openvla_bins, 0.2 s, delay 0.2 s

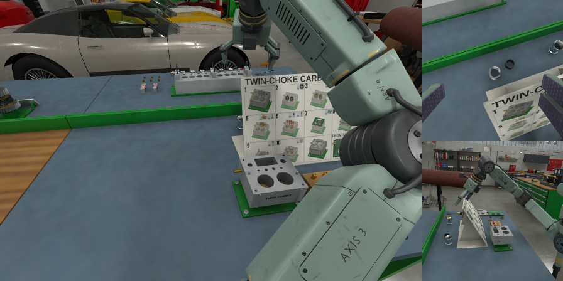R 108 -232 544, 10 29 95, 98 12 -14, 120. Base. Head -15 39. Camera 1327, 0 -77 -63

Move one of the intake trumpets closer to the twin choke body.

128 128 128 128 128 128 255 133 155 128 128 128
